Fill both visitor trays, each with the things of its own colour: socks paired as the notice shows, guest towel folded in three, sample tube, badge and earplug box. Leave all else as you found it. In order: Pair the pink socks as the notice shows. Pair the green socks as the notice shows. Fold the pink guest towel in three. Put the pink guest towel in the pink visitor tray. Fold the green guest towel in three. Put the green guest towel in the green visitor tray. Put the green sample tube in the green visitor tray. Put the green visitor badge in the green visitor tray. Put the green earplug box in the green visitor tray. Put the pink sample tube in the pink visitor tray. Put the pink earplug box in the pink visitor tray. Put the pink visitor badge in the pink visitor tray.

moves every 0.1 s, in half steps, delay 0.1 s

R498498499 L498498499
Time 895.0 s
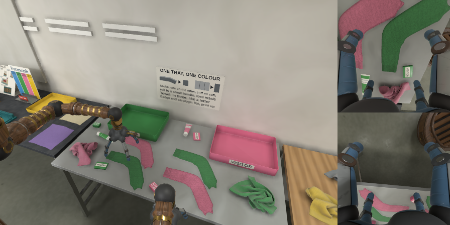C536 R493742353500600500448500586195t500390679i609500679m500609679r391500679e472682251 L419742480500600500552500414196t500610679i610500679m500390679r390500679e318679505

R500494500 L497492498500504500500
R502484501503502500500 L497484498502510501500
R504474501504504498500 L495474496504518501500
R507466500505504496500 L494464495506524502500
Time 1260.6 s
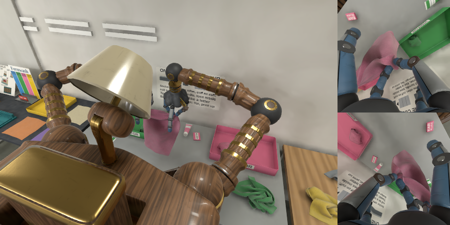C536 R510664470507598518407500536002t500500676i615500677m499522676r385500677e592613402 L462667490507598518403502523006t500511678i615500677m500486679r372500672e355610464

R548500515e521512485 L549504518502494497500e551528535
R545502520e515512489 L545506523504492498500
R541500525501502498500 L542506528503492500500
R539500528 L539506531501494498500
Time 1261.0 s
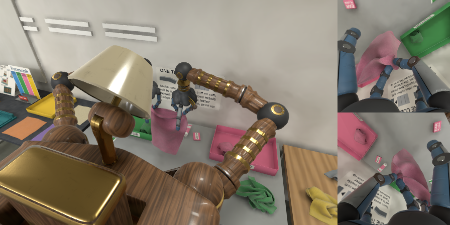C536 R520665474507598519407499536002t500500676i615500677m499522676r385500677e597615398 L473668495507598519402504517006t500511678i615500677m501486679r372500672e365615471

R534502532 L536508536502492497500
R531502535503502500500 L532508538502492497500
R530502537e498508506 L529508538502492497500e535506513
R530502537e497506508 L529508538502492497500e536504511
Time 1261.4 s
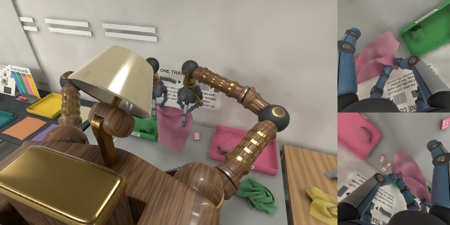C536 R529665482507598520407499537002t500500676i615500677m499522676r385500677e598618398 L481670503507598520401505512006t500511678i615500677m501486679r372500672e374617475

R530500537504502498500e496508509 L531508539502492497500e538508513
R530502537e495510511 L531508539502492497500
R529502535503502500500e495510511 L531508539502492497500
R530502537e493510513 L531508539502490497500
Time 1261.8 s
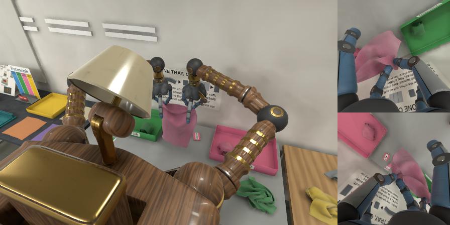C536 R535666490508598521407499538002t500500676i615500677m499522676r385500677e597619399 L489672512508598520400507506006t500511678i615500677m501486679r372500672e382618477

R530502537503502500500e492510514 L531506539502490497500
R530502537e492512514 L531506539502492497500
R529502535503502500500e489508515 L528508540502492497500
R529502535 L529510538503492500500
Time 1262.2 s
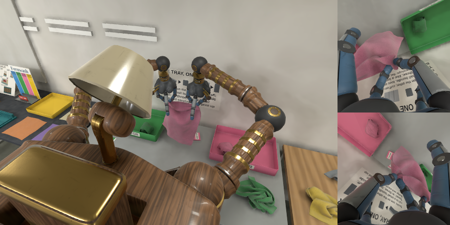C536 R542667499507597521408499539002t500500676i615500677m499522676r385500677e596621401 L496675521508597521400509499006t500511678i615500677m502486679r372500672e390620479

R526508536 L526518536503494500500
R524516535503502500500 L521528532502496497500
R517522527 L514532525
R510522520 L507528517503498500500
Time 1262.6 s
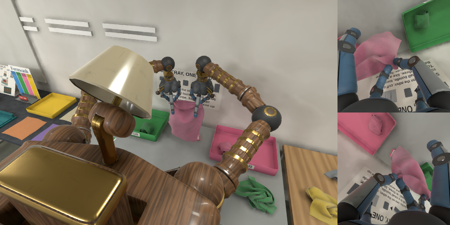C536 R549670508507597522408498540002t500500676i615500677m499522676r385500677e595623404 L502679529508597522401510494006t500511678i615500677m502486679r372500672e398624481

R505518511 L503522512
R504512505 L501514508e510508503
R502506501 L499506502
R501500498501500498500
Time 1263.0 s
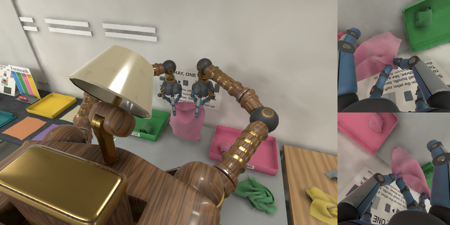C536 R550674512508597522408498540002t500500676i615500677m499522676r385500677e594626406 L504685533508597522401510494006t500511678i615500677m502486679r372500672e400627482

hold
hold
hold
hold
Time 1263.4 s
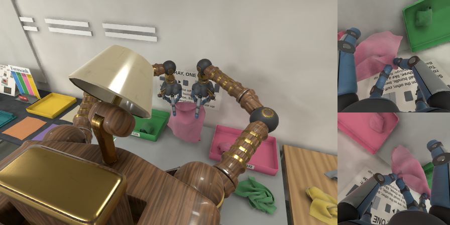C536 R551675512508597522408499540002t500500676i615500677m499522676r385500677e594626406 L504685533508597523401510494006t500511678i615500677m502486679r372500672e400626482

hold
hold
hold
hold
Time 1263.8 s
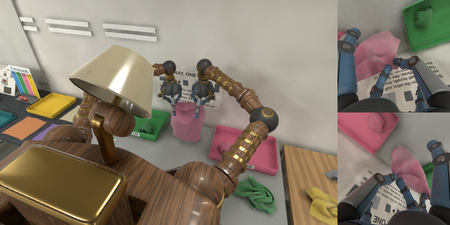C536 R551675512508597523408499540002t500500676i615500677m499522676r385500677e594626406 L504685533508597523401510494006t500511678i615500677m502486679r372500672e400626482

hold
hold
hold
hold
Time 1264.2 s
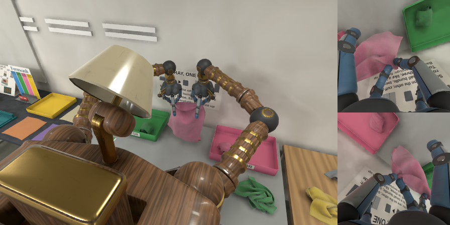C536 R551675512508597523408499540002t500500676i615500677m499522676r385500677e594626406 L504685533508597523401510494006t500511678i615500677m502486679r372500672e400626482

hold
hold
hold
hold
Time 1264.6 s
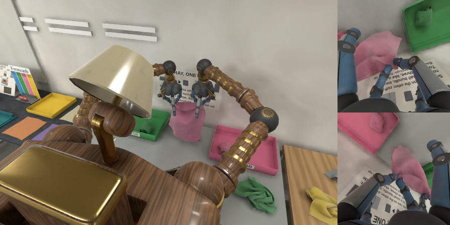C536 R551675512508597523408499540002t500500676i615500677m499522676r385500677e594626406 L504685533508597523401510494006t500511678i615500677m502486679r372500672e400626482

hold
hold
hold
hold
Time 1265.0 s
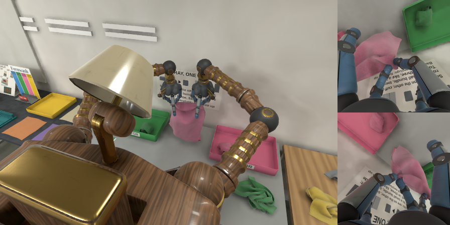C536 R551675512508597523408499540002t500500676i615500677m499522676r385500677e594626406 L504685533508597523401510494006t500511678i615500677m502486679r372500672e400626482

hold
hold
R498498496 L497500498
R497502490 L495504494
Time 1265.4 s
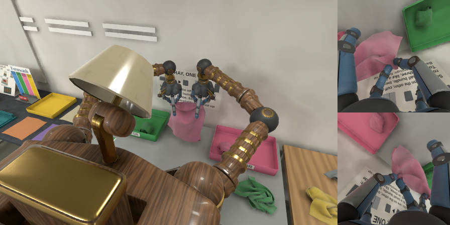C536 R551675512508597523408499540002t500500676i615500677m499522676r385500677e594626406 L504685533508597523401510494006t500511678i615500677m502486679r372500672e400626482

R495510484 L494510488499500502500
R492516477499500502500 L492514484
R490522473497500500500e505508496 L491520479497500500500
R489526470497500500500 L490524476
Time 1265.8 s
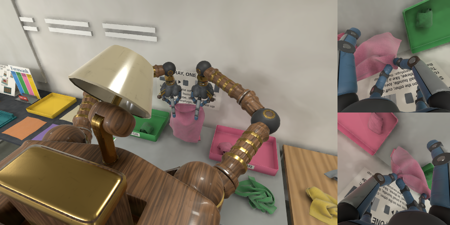C536 R550677509508597522408498540002t500500676i615500677m499522676r385500677e596627404 L503687531508597522401510494006t500511678i615500677m502486679r372500672e399627482

R488526469497500500500 L489524475497500500500
R489528467 L489524475
R489530467497500500500 L489526475496500502500e496510502
R489530467496502502500 L489526475
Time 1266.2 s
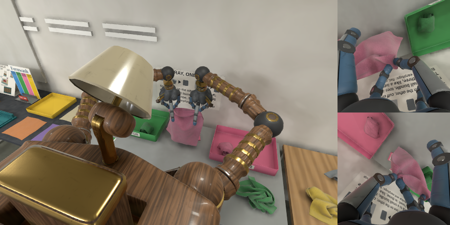C536 R547683503508597521408499540002t500500676i615500677m499522676r385500677e599630402 L501693526508597521401510494006t500511678i615500677m502486679r372500672e395631482

R489530467 L490526473
R489530467497500500500 L490528473497502500500
R488530469497500500500 L489528475496502502500
R489532470496500502500e504512498 L488528476
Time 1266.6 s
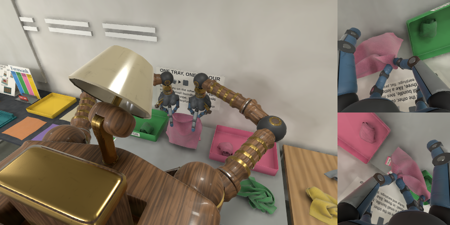C536 R545690497507598519409499541002t500500676i615500677m499522676r385500677e602633400 L500699520508598519401509495006t500511678i615500677m502486679r372500672e392633482

R491532469e505512496 L490526476499502502500
R491530469497500500500 L492526474499502502500
R491530469497500500500 L492526474496502502500e496514502
R491530469497502500500 L489528475e496514502
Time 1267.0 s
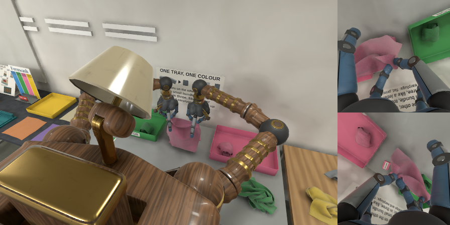C536 R543697491506598518409499541002t500500676i615500677m499522676r385500677e604636397 L498705515507598518400508496006t500511678i615500677m502486679r372500672e390636483

R488530469497502500500 L490528476499502502500e494512501
R488532469 L490528476499504502500
R491532469497500500500 L489526475
R491530469496500502500 L489526475497502500500
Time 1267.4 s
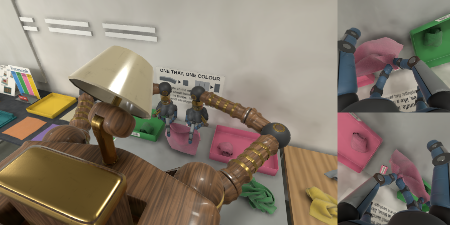C536 R540705485506598516409499542002t500500676i615500677m499522676r385500677e606639396 L496712510506599516400507498006t500511678i615500677m502486679r372500672e388638483

R489530470 L490526476496502502500
R489532470497500500500 L490526476
R491532469 L492526474499502502500
R489530467497500500500 L490528476499502502500
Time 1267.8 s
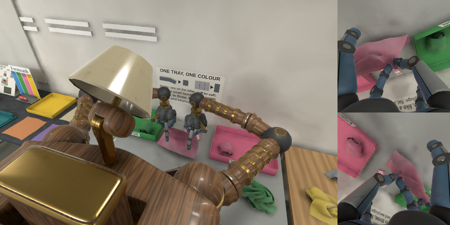C536 R538712479505599514409499542002t500500676i615500677m499522676r385500677e608644394 L494718505506599514400506499006t500511678i615500677m502486679r372500672e386641483

R488530469e506518495 L489528475499502502500
R489532470497502500500e506514495 L490526476497502500500
R491532469 L490526476496502502500
R489532470497500500500 L489528475498502503500
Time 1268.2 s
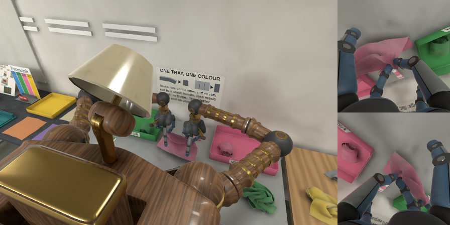C536 R536719472505599513409499542002t500500676i615500677m499522676r385500677e609647392 L492724500505599513400505501006t500511678i615500677m502486679r372500672e385644483

R489532470 L490528476499502502500
R491530469497500500500 L490528476499502502500
R489530467496500502500 L490528476499502502500e500510500
R489530470e505516496 L490526476497504500500e500514500
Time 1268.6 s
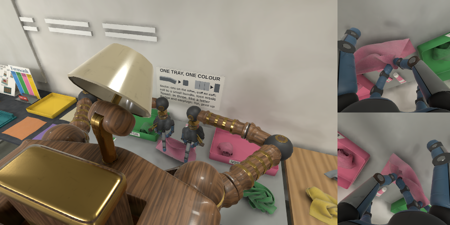C536 R534726466505599512409499542002t500500676i615500677m499522676r385500677e610651391 L490731495504599511400504503006t500511678i615500677m502486679r372500672e384648483

R491530469497502500500 L490524476e500518500
R489530470 L489526475499502502500
R488532469497500500500 L489528475498502503500
R489530467497500500500 L490526476498502503500
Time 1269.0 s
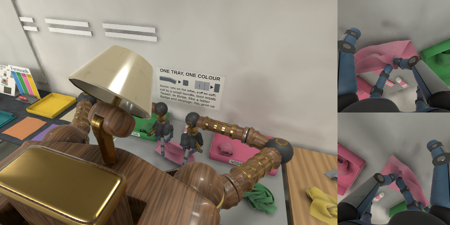C536 R532733460504599510410499544002t500500676i615500677m499522676r385500677e611655390 L489737489504599510400504505006t500511678i615500677m502486679r372500672e383651483

R491532469497502500500 L490526476499504502500
R491532469 L489528475499504502500
R489532470497502500500 L489526475497504500500
R491532469 L490526476497502500500
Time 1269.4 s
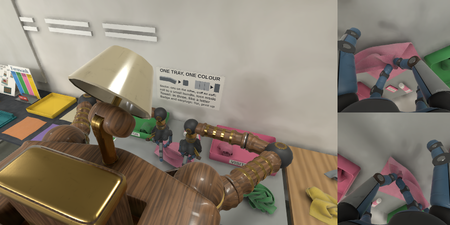C536 R529741454503600508410499544002t500500676i615500677m499522676r385500677e612660388 L487743484503600508400502508006t500511678i615500677m502486679r372500672e382654483

R491530469497500500500 L489526475498502503500e504512501
R491530469497502500500 L490526473498504503500e504512501
R491530469497502500500 L492524474499504502500e500512500
R490528473499502502500 L489522477499504502500
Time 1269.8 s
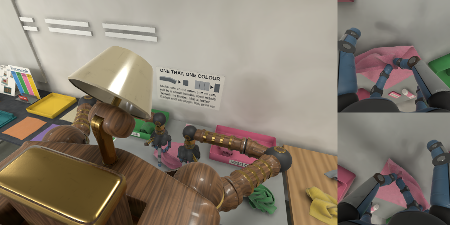C536 R527748448503600507411499545002t500500676i615500677m499522676r385500677e612665387 L485749479502600506401502510006t500511678i615500677m501486679r372500672e382658483

R492524477499502502500 L491518481499504502500
R494518481 L493512485
R496512485 L495508489499502502500
R497506490498500499500e500498503 L495504494
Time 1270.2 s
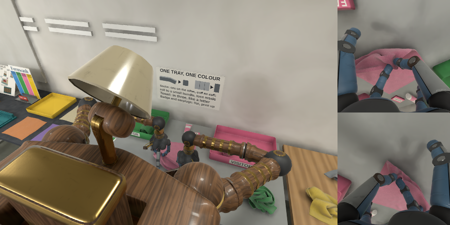C536 R525753443502600506411499546002t500500676i615500677m499522676r385500677e612669385 L484753475502600506401501513006t500511678i615500677m501486679r372500672e381660482

L497502498
hold
L498498499
L497498498
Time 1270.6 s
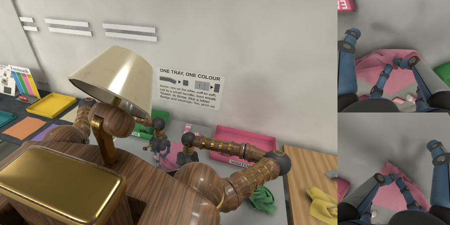C536 R525754442502600506412499547002t500500676i615500677m499522676r385500677e612669386 L483754474502600505401501513006t500511678i615500677m501486679r372500672e381660482

R498500496 L494500495
R496502492499498502500 L491504491500502500500
R493506490497496500500 L488506486503506500500
R489508487 L484508481503506500500
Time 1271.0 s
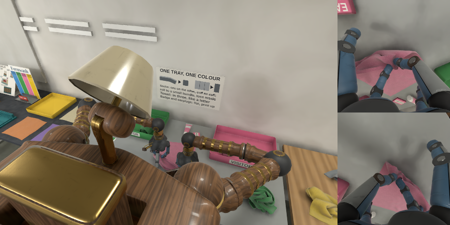C536 R525755442501600505411499546002t500500676i615500677m499522676r385500677e612669386 L482755473502600505401501515006t500511678i615500677m501486679r372500672e380661482

R488508486498496499500 L481510479502506501500
R486508485 L479510478502508501500
R486510485497496500500 L481512479503508500500
R486510485 L480512476503508500500e490500497
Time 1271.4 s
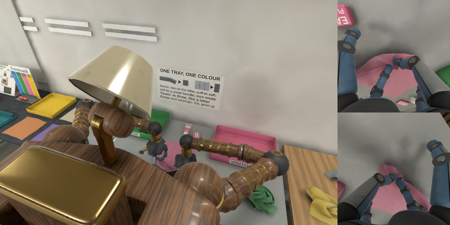C536 R522757439502600504410500544002t500500676i615500677m499522676r385500677e611670387 L478757468502600507402501520006t500511678i615500677m501486679r372500672e378662481

R488510486 L480510476503508500500
R488508486499498502500 L480510476502506501500
R486508485497496500500 L481510479502506501500
R486508485 L479510478503506500500
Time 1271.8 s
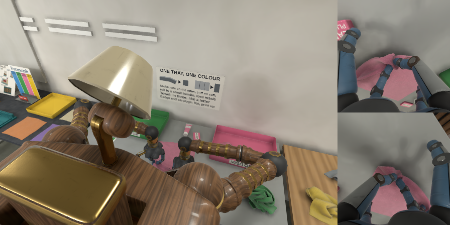C536 R519759436501600503409499542002t500500676i615500677m499522676r385500677e610673388 L475760464503600508403501526006t500511678i615500677m500486679r372500672e375662481

R485508487498498499500 L476510478503506500500
R485508487497498500500 L478510476503508500500
R485508487 L479510478504508501500
R487508488499500502500 L479510478504506501500
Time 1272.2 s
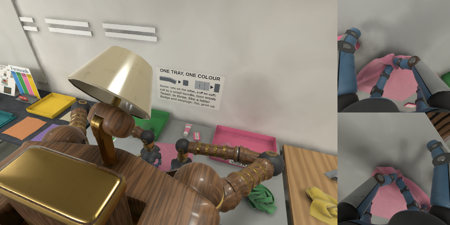C536 R516761434501600501408500540002t500500676i615500677m499522676r385500677e609674390 L470763459504599511405501531006t500511678i615500677m500486679r372500672e371664480

R488506489 L482506480503504500500
R490506490497500500500 L485506484502504501500
R493504493 L487504488502504501500
R496502495 L491502491e500496500
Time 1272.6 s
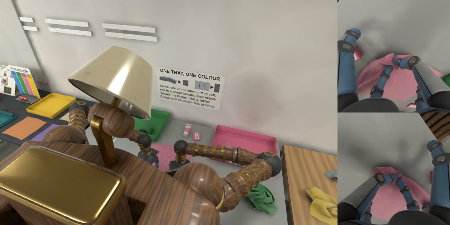C536 R513763432500600500408500540002t500500676i615500677m499522676r385500677e607677391 L466764455505599513406500535006t500511678i615500677m500486679r372500672e369665479

R498500496 L495502494
hold
R500500497
L498498499
Li501500500
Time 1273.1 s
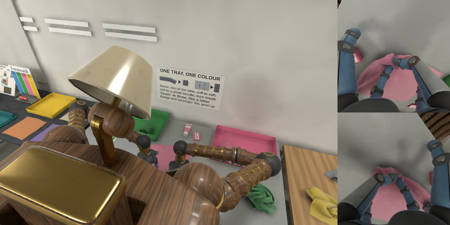C536 R513763432500600499408500540002t500500676i615500677m499522676r385500677e607677391 L465765455505599513406500535006t500511678i615500677m500486679r372500672e368664479

L498498496t500495495i509500496m500513491r496500497
L496498492t500510499i520500489m500495497r488500491
L494496488t500520501i522500487m500483500r488500491
L492494487t500521502i519500488m500481501r489500491
L493494485i515500489m500483502r490500492
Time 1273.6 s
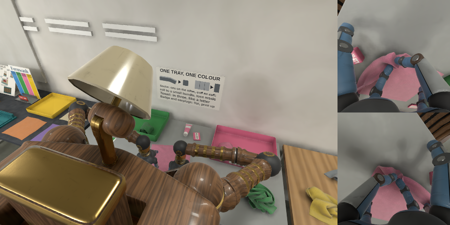C536 R513763431500600499408500540002t500500676i615500677m499521676r385500677e607677391 L465764453505599513406500535019t500520677i631500669m500482676r364500666e368664478

L493494485t500505501m500493501r493500494
L493492485499500502500
L493490485497500500500t500499500
L493490485496502502500
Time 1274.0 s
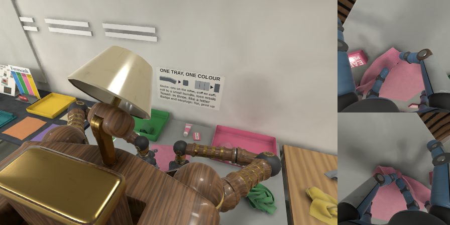C536 R513763431500600499408500540001t500500676i615500677m499521676r385500677e607677391 L463763451504599513406500535048t500534679i645500658m500467679r354500658e367664478

L493490485496502502500
L496490485496500502500
L495490486496500502500
L495488486496500502500
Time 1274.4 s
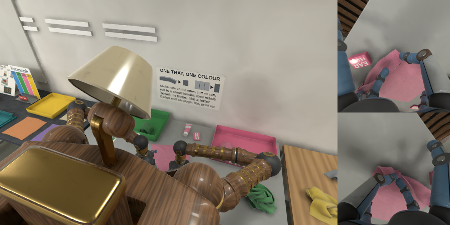C536 R513763431500600499408500540001t500500676i615500677m499521676r385500677e607677391 L462761448503599510406500535047t500533679i646500658m500467679r354500657e367663478

L494488488496500502500
L494492488
L494494488497500500500
L496494492497500500500
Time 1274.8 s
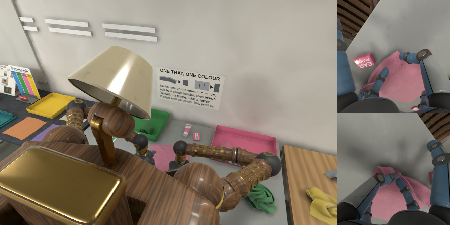C536 R513763431500600499408500540001t500500676i615500677m499521676r385500677e607677391 L460759445502600507407499536047t500533679i646500658m500467679r354500657e366662478

L497494493497500500500
hold
hold
hold
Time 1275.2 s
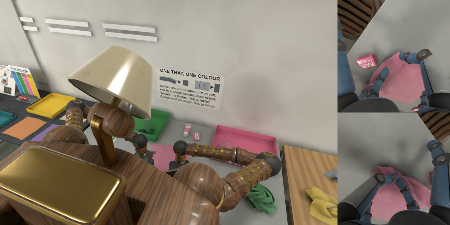C536 R513763431500600499408500540001t500500676i615500677m499521676r385500677e607677391 L460758444502600505407500536047t500533679i646500658m500467679r354500657e365661478

hold
hold
L498500499
hold
L498500499
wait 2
L498498503498500496500
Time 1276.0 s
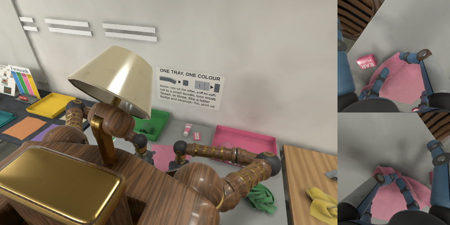C536 R513763431500600499408500540001t500500676i615500677m499521676r385500677e607677391 L459758444502600505407500536047t500533679i646500658m500467679r354500657e365661478

L494498508497500490500e462496485
L489498512493500485500
L487496515491500481500
L486496519489500477500
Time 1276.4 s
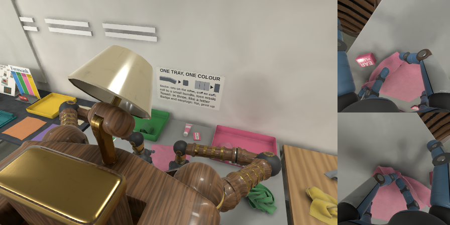C536 R513763431500600499408500540001t500500676i615500677m499521676r385500677e607677391 L458758446510600501407509535047t500533679i646500658m500467679r354500657e357661474

L485498521489500477500
L485498521489500477500
L486496522489502477500
L486496522488500476500
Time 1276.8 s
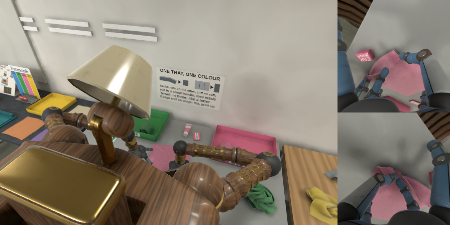C536 R513763431500600499408500540001t500500676i615500677m499521676r385500677e607677391 L456758451526596493410527534047t500533679i646500658m500467679r354500657e339663464

L486498522488500476500
L487498518491500479500
L489498515493500483500
L493498510495500486500e477512474
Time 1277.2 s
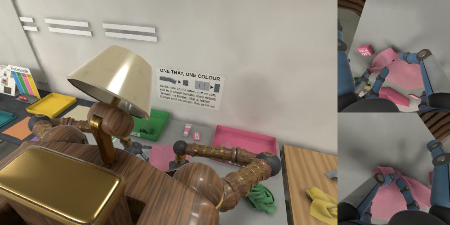C536 R513763432500600499408500540001t500500676i615500677m499521676r385500677e607677391 L453757456542590485416544532047t500533679i646500658m500467679r354500657e325667452

L495498506497500490500
L498498503
hold
hold
